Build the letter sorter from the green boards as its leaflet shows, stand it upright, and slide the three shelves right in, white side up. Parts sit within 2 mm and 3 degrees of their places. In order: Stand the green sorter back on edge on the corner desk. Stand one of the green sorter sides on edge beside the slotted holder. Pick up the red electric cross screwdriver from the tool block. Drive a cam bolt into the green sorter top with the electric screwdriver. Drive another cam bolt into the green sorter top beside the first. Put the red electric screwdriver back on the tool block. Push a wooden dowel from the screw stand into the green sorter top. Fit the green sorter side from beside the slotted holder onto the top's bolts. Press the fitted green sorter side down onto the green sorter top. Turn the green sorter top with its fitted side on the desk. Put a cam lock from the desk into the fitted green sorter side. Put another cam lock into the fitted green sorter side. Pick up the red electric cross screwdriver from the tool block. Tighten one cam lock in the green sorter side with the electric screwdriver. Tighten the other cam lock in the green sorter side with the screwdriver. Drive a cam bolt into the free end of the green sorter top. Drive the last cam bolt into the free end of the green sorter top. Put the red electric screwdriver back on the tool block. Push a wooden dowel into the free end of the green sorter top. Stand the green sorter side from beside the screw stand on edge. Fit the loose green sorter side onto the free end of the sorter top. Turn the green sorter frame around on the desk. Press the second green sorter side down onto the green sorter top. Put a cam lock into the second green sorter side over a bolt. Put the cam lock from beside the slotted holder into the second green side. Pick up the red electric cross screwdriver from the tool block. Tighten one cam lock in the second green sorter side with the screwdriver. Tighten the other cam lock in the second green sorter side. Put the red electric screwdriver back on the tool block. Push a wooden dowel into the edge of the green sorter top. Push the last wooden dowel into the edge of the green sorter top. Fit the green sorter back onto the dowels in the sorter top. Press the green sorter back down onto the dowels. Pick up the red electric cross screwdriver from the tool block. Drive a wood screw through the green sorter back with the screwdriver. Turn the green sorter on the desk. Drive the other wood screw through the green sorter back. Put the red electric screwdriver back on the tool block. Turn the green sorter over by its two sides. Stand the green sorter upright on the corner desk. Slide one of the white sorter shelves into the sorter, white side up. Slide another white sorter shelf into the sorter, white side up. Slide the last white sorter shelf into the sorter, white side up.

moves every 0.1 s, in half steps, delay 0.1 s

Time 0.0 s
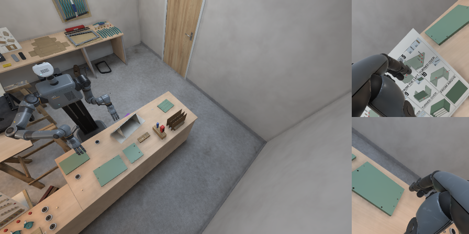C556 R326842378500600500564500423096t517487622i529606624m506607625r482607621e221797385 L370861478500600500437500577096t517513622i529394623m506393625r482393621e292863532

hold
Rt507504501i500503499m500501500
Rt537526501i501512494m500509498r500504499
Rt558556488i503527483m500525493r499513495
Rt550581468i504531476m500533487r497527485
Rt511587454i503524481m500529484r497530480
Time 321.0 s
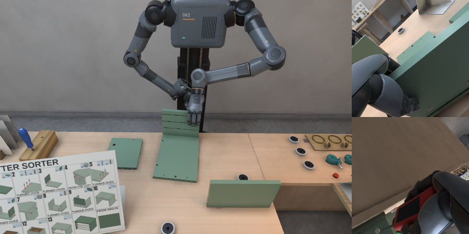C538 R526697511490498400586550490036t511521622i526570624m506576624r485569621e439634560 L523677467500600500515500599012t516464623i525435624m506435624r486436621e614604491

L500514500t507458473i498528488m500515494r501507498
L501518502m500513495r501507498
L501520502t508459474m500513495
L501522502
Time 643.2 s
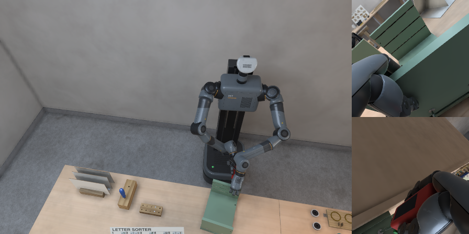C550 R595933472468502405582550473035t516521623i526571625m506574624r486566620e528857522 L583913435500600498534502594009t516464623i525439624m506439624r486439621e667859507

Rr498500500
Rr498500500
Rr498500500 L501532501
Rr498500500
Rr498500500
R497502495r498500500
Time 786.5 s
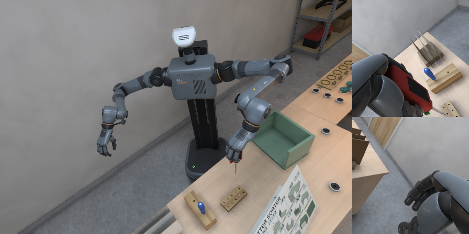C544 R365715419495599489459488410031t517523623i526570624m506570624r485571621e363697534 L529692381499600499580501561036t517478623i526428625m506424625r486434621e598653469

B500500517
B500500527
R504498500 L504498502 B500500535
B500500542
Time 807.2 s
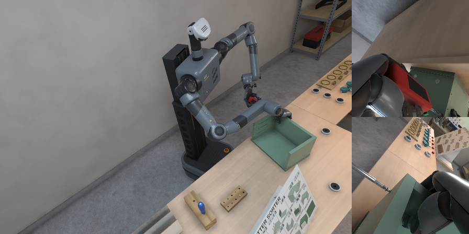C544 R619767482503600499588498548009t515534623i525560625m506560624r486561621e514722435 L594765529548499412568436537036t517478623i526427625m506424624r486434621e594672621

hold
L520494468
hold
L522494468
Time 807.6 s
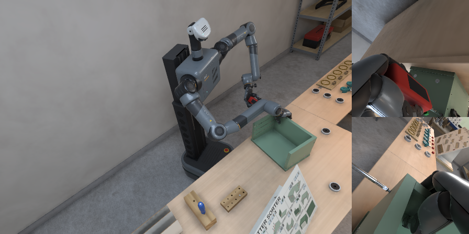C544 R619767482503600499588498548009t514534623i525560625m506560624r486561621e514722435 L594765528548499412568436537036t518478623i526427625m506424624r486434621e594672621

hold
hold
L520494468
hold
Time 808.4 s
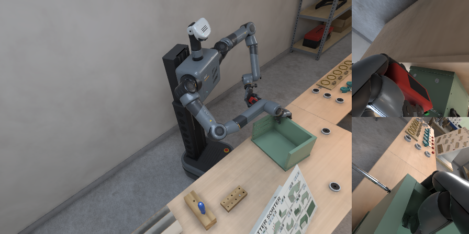C544 R619767482503600499588498548009t514534623i525560625m506560625r486561621e514722435 L594765527548500412568437537036t519478623i526427625m506425624r486434621e595672621

L520494468
hold
hold
L520494470
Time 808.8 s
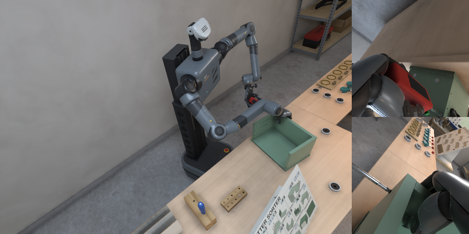C544 R619767482503600499588498548009t514534623i525560625m506560625r486561621e514722435 L594765527548499412568437537035t520478623i526427625m506425624r486434621e595672621

hold
hold
hold
L520494470
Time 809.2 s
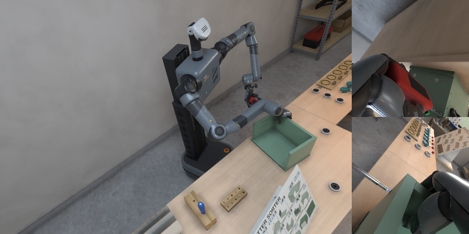C544 R619767482503600499588498548009t514534623i525560625m506560625r486561621e514722435 L595765527548499412568437537035t520478623i526427625m506425624r486434621e595672621

L520496468
hold
L520494468
hold
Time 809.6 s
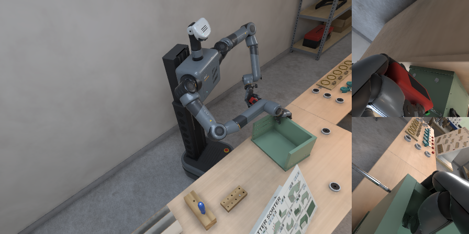C544 R619767482503600499588498548009t514534623i525560625m506560625r486561621e514722435 L595765527548499412568437537035t522478623i526427625m506426624r486434621e595672620

Lt500455479m500514496
L522494468
hold
L520492468
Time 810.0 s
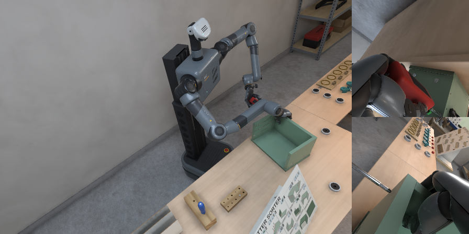C544 R619767482503600499588498548009t514535623i525560625m506560625r486561621e514722435 L595765526548500412568437537034t526478623i526427625m506428624r486434621e595672620

hold
L520492468
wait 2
L516494474
L512494482
L510494488
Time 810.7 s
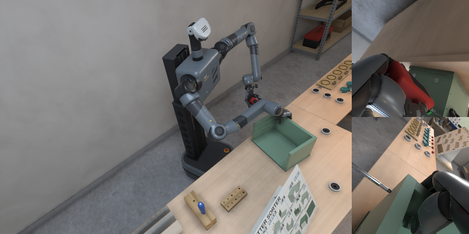C544 R619767482503600499588498548009t514535623i525560625m506560625r486561621e514722435 L595765526548500412568437537034t526478623i526427625m506428624r486434621e595672620

L506496494
L498498506
L492498520
R490532514 L484500534
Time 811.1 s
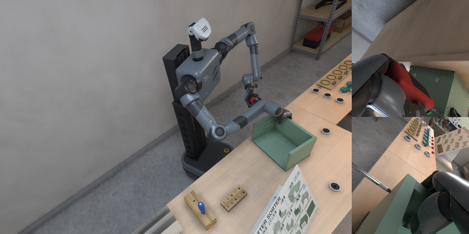C544 R619767482503600500588498548009t514535623i525560625m506560625r486561621e514722435 L595765527547499412568436537035t523478623i526427625m506426624r486434621e595672621

R490532514 L480502544t503455479m500517494
L482500538
L488500528
L494502514t505455479
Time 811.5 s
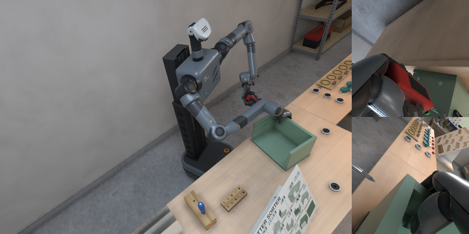C544 R619767482503600500588498548009t514534623i525560625m506560625r486561621e514722435 L590765535547499412567436537036t520478623i526427625m506425625r486434621e590669625

hold
hold
L504500500t506455479
R490532510 L504500500
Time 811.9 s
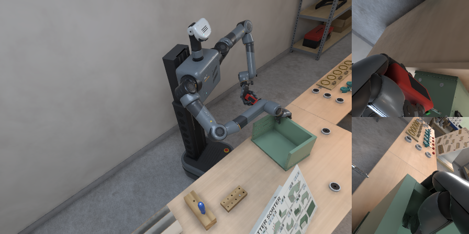C544 R619767482503600500587498548009t514534623i525560625m506560625r486561621e515722435 L589765536547499412567435536036t521478623i526427625m506425625r486434621e589669626

hold
R492528508t505525490i499485494m500492497r500496499 L512496498498496502500
R492522508t500499500i500499500m500499500r500499500 L528488492496488506500
R492516506i500501500m500501500r500501500 L548476486492478510500
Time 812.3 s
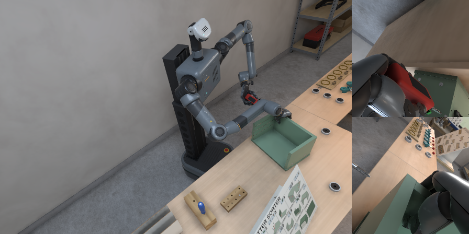C544 R619767482502600500587498549010t514534623i525560625m506560625r486561621e515722435 L591764536550499413567437539035t524478623i526427625m506426624r486434621e589669626

R492510504t500499500i500501500m500502500r500502500 L570464479488466514500
R496498500t501499500i500502500m500502500r500502500 L582456477488458516500
R496496498t501498500i500502500m500502500r500503500 L590450475486454518500
R498488498t502492500i501508499m500508499r499508500 L596446479482452520500
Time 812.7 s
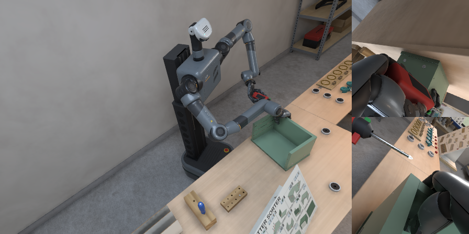C544 R618768483500600500587499549015t514532623i525563625m506563625r486563621e514722435 L605758533568499427561446558035t524478623i526427625m506426624r486434621e588667627

R500476498t502487500i501514499m500515499r499511500 L598444489478452522500
R500458500m500513499r499510500 L600442497478450522500t504455479
R500440500i501506500m500505500r500505500 L600442503478450522500
R500430500i500500501m500499500 L592444511476452524500
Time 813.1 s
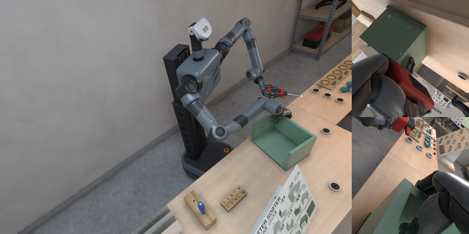C544 R618761483501600501587499549041t516519623i526576624m506577624r485575621e515719433 L631744531592505460539468586035t525478623i526427625m506427624r486434621e587665627

R502426496i500498500 L588444517472452526500
R506426484500510502500t501500500 L586444523472452526500
R512428466498526506500t501500501 L584446527472452526500
R518434448498538510500 L578448531470454526500
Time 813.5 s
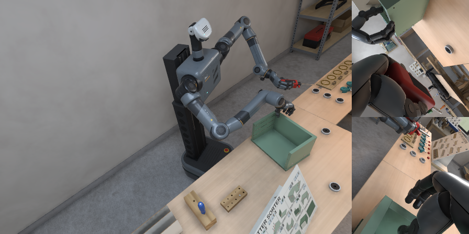C544 R618747481500600501589499546040t516518623i526575625m506575624r485575621e517715431 L648734536598517489513489599035t526478623i526427625m506427624r486434621e586663628

R519442436498546510500 L566452533468456526500
R519456432498550510500 L558456536468456528500
R517470430498552508500 L554458538466456530500
R513484430498552506500 L546460536466458530500
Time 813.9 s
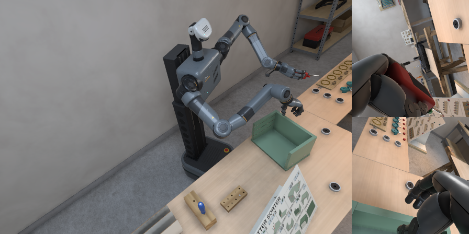C544 R622734468493600501599507514040t517518624i526575624m506575624r485575621e521709430 L664725544591538515479511597035t526478623i526427625m506427624r486434621e584660629

R511492428498552504500 L538464532464460530500
R509498430498552502500e506488498 L528470528464464530500
R507498432498550502500 L520472526464464532500
R503498432496550500500 L512472522464466534500
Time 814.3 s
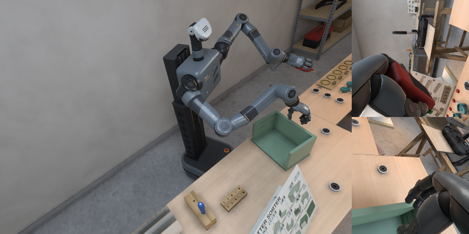C544 R626732451490599504595511470040t517518624i526575624m506575624r485575621e523705430 L672718553569567527443527578035t526478623i526427625m506427624r486434621e581657630

R501500434496552498500 L504476514462468534500
R499510434496552496500 L496478506462468534500
R497524434494552494500 L488480502462470536500
R493538438494548494500 L482482494462474536500
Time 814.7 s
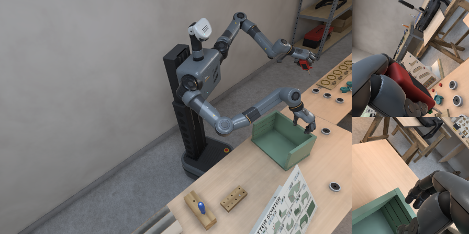C544 R627732438493600505579509439040t517518624i526575624m506575624r485575621e523705430 L673715555545587520422528556035t526478623i526427625m506427624r486434621e580656630

R492544446494544494500 L476482488464476536500
R494542456496536494500 L476486488472482530500
R496532470496524496500 L482488490480488520500
R496518484498514498500 L490494494488492512500
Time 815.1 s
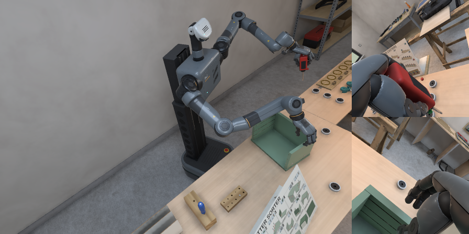C544 R626741426499600503554503416040t517518624i526575624m506575624r485575621e523709432 L667712552519598501408517534035t526478623i526427625m506427624r486434621e579654631

Re498498496
L498496500
L498496500500500500500
hold
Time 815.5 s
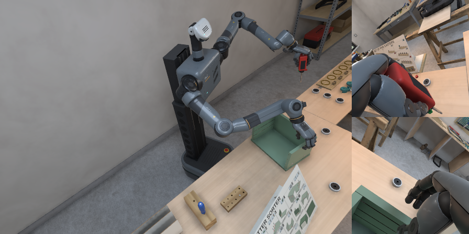C544 R625744424500600503549502413040t517518624i526575624m506575624r485575621e523709432 L666712551514599496406514530035t526478623i526427625m506427624r486434621e578654631

hold
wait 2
L496496500
L494496500
hold
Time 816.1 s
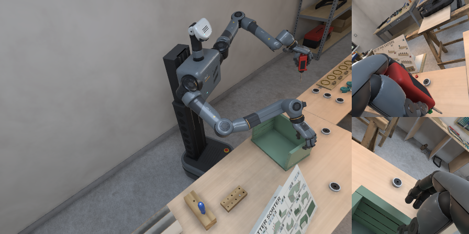C544 R625743424500600503549502413040t517518624i526575624m506575624r485575621e523709432 L665712551513599496406514530035t526478623i526427625m506427624r486434621e578654631

hold
R500502498498500500500t500501499r500499500
R506516500496500500500t500505499i500496500m500496500r500495500
R510532502494500500500t500505500
